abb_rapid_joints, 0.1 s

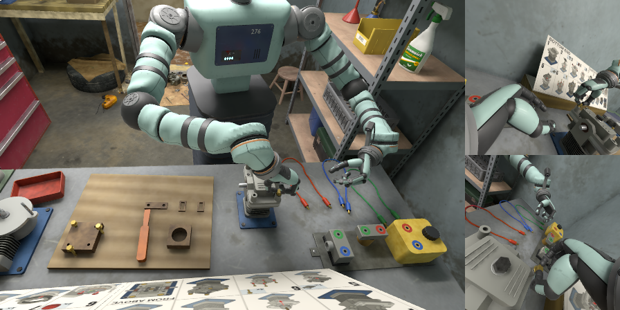R joints 70 37 -50 79 106 -78 -1, 561 -42 162, -1 -1 -100, 32 95 -1, 3, tips 15 27 90, 16 49 92, 5 37 62. L joints 33 43 -24 85 130 -50 24, 542 136 156, -20 -95 -26, -98 21 0, 12, tips 13 -22 104, 13 -56 105, 5 -37 62. Torso joints 258. Base. Camera 871 -292 678, -65 24 -72, 29 96 6
T_ROB_R: MoveAbsJ [70.4,36.9,-50.0,79.4,106.2,-77.9,-1.5], vmax, fine, tool0;
T_ROB_R: g_MoveTo 3.4;
T_ROB_R: Set_thumb [14.8,26.7,90.2];
T_ROB_R: Set_index [15.7,48.8,92.4];
T_ROB_R: Set_middle [5.4,36.5,62.3];
T_ROB_L: MoveAbsJ [33.5,43.4,-24.3,85.4,130.3,-50.3,23.9], vmax, fine, tool0;
T_ROB_L: g_MoveTo 11.6;
T_ROB_L: Set_thumb [12.7,-22.3,104.2];
T_ROB_L: Set_index [12.9,-56.4,105.3];
T_ROB_L: Set_middle [5.5,-36.6,62.4];
Set_torso [258.2];
Set_base [0.0,0.0,0.0];

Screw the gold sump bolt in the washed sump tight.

T_ROB_R: MoveAbsJ [69.9,40.0,-54.5,91.6,83.2,-75.0,40.1], vmax, fine, tool0;
T_ROB_R: g_MoveTo 0.0;
T_ROB_R: Set_thumb [15.3,30.2,88.3];
T_ROB_R: Set_index [16.2,44.8,88.8];
T_ROB_R: Set_middle [5.4,36.6,60.8];
T_ROB_L: MoveAbsJ [33.4,43.2,-24.3,85.0,130.4,-50.4,23.7], vmax, fine, tool0;
T_ROB_L: g_MoveTo 11.9;
T_ROB_L: Set_thumb [12.9,-22.4,104.4];
T_ROB_L: Set_index [12.5,-56.0,105.1];
T_ROB_L: Set_middle [5.4,-36.6,62.6];
Set_torso [259.4];
